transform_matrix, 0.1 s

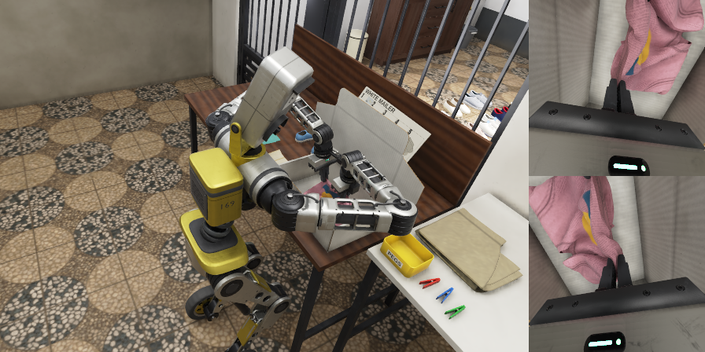R 419 -82 878, 18 10 -98, 98 1 18, 5. L 418 41 877, 18 -11 -98, -98 0 -18, 3. Base. Camera -413 -787 1824, 42 64 -64, 87 -49 8
right matrix: -0.024 0.983 0.182 0.419 0.995 0.005 0.104 -0.082 0.101 0.184 -0.978 0.878; gripper: 0.005
left matrix: -0.017 -0.983 0.183 0.418 -0.994 -0.002 -0.106 0.041 0.105 -0.184 -0.977 0.877; gripper: 0.003
base: 0.000 0.000 0.000

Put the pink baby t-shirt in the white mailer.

right matrix: -0.031 0.968 0.250 0.433 0.994 0.005 0.105 -0.083 0.100 0.252 -0.962 0.865; gripper: 0.003
left matrix: -0.024 -0.969 0.247 0.432 -0.995 -0.002 -0.102 0.042 0.099 -0.248 -0.964 0.864
